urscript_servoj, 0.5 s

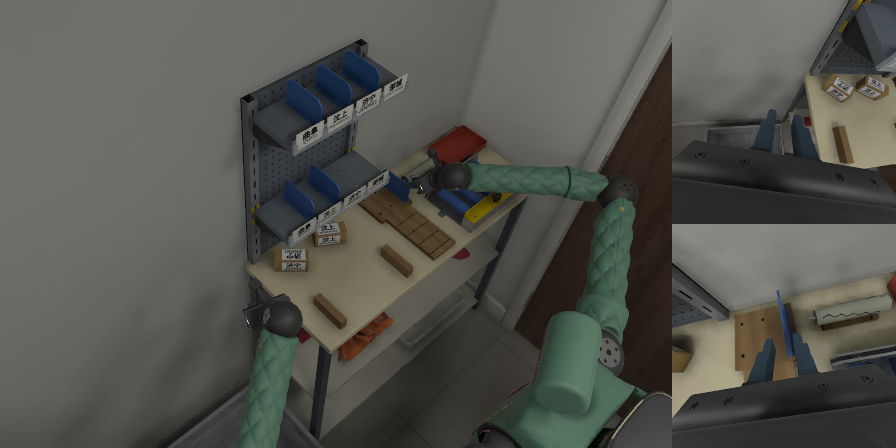R joints 116 64 -110 112 -115 60 57, 843 -377 116, 71 0 -71, 0 -100 0, 26. L joints 85 69 -55 120 78 -80 -146, 731 367 249, 68 -18 -71, -26 -97 0, 22. Torso joints 460. Base. Camera 9 919 1656, 43 -48 -76, -68 -73 8
servoj([2.0259, 1.1167, -1.9167, 1.9608, -2.0015, 1.0461, 0.9898]) # right
rq_move(195) # right
servoj([1.4917, 1.2105, -0.9607, 2.0919, 1.3612, -1.3951, -2.5413]) # left
rq_move(203) # left
set_torso([0.460])
set_base([0.000, 0.000, 0.0000])

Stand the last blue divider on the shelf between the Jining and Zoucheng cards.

servoj([1.9579, 1.0380, -1.9394, 1.8334, -2.0281, 0.9575, 0.9845]) # right
servoj([1.4927, 1.2108, -0.9603, 2.0928, 1.3618, -1.3966, -2.5411]) # left
set_base([0.000, 0.000, -0.0005])
